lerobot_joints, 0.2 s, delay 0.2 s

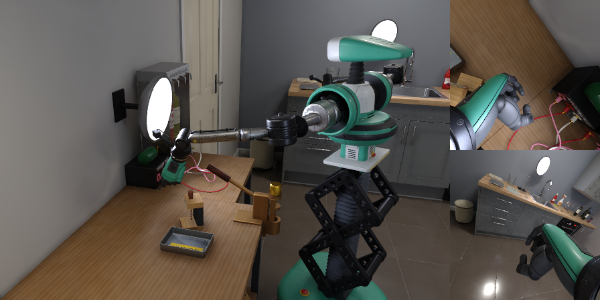R joints 44 104 -47 122 -138 90 -60, 389 -568 200, 24 -26 -93, 1 -96 27, 12, tips 17 28 106, 17 66 107, 7 43 74, -10 40 66, -21 39 59. L joints 56 89 -63 64 109 -60 81, 460 640 115, 53 -60 -60, 1 -70 72, 12, tips 17 -27 106, 18 -66 108, 6 -43 74, -10 -40 66, -21 -39 60. Torso joints 293. Base. Camera -487 1498 720, 58 -73 -37, -78 -63 2
{"right_j1.pos": 44.0, "right_j2.pos": 103.6, "right_j3.pos": -47.5, "right_j4.pos": 121.7, "right_j5.pos": -138.3, "right_j6.pos": 89.6, "right_j7.pos": -60.0, "right_grip.pos": 13, "right_thumb_x.pos": 17.0, "right_thumb_y.pos": 27.6, "right_thumb_z.pos": 106.2, "right_index_x.pos": 17.4, "right_index_y.pos": 66.3, "right_index_z.pos": 107.3, "right_middle_x.pos": 6.6, "right_middle_y.pos": 43.0, "right_middle_z.pos": 74.2, "right_ring_x.pos": -9.5, "right_ring_y.pos": 40.1, "right_ring_z.pos": 66.0, "right_little_x.pos": -21.3, "right_little_y.pos": 39.3, "right_little_z.pos": 59.5, "left_j1.pos": 56.5, "left_j2.pos": 88.6, "left_j3.pos": -62.6, "left_j4.pos": 63.7, "left_j5.pos": 109.5, "left_j6.pos": -60.3, "left_j7.pos": 81.2, "left_grip.pos": 13, "left_thumb_x.pos": 17.1, "left_thumb_y.pos": -27.5, "left_thumb_z.pos": 106.2, "left_index_x.pos": 17.5, "left_index_y.pos": -66.1, "left_index_z.pos": 107.5, "left_middle_x.pos": 6.4, "left_middle_y.pos": -43.4, "left_middle_z.pos": 73.9, "left_ring_x.pos": -9.8, "left_ring_y.pos": -40.2, "left_ring_z.pos": 65.7, "left_little_x.pos": -21.4, "left_little_y.pos": -38.9, "left_little_z.pos": 59.5, "t1.pos": 292.8, "forward.pos": 0.0, "left.pos": 0.0, "turn_left.pos": 0.0}

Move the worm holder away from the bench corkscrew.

{"right_j1.pos": 44.0, "right_j2.pos": 103.6, "right_j3.pos": -47.5, "right_j4.pos": 121.7, "right_j5.pos": -138.3, "right_j6.pos": 89.6, "right_j7.pos": -60.0, "right_grip.pos": 13, "right_thumb_x.pos": 17.2, "right_thumb_y.pos": 27.1, "right_thumb_z.pos": 106.1, "right_index_x.pos": 17.3, "right_index_y.pos": 66.2, "right_index_z.pos": 107.3, "right_middle_x.pos": 6.6, "right_middle_y.pos": 43.5, "right_middle_z.pos": 73.5, "right_ring_x.pos": -9.6, "right_ring_y.pos": 40.2, "right_ring_z.pos": 66.1, "right_little_x.pos": -21.2, "right_little_y.pos": 39.2, "right_little_z.pos": 59.9, "left_j1.pos": 56.6, "left_j2.pos": 93.0, "left_j3.pos": -61.5, "left_j4.pos": 59.2, "left_j5.pos": 115.4, "left_j6.pos": -66.3, "left_j7.pos": 46.3, "left_grip.pos": 13, "left_thumb_x.pos": 16.8, "left_thumb_y.pos": -27.8, "left_thumb_z.pos": 106.2, "left_index_x.pos": 17.5, "left_index_y.pos": -66.0, "left_index_z.pos": 107.4, "left_middle_x.pos": 6.4, "left_middle_y.pos": -44.3, "left_middle_z.pos": 73.2, "left_ring_x.pos": -9.9, "left_ring_y.pos": -40.3, "left_ring_z.pos": 65.9, "left_little_x.pos": -21.1, "left_little_y.pos": -38.9, "left_little_z.pos": 59.5, "t1.pos": 292.8, "forward.pos": 0.1, "left.pos": 0.0, "turn_left.pos": 0.0}
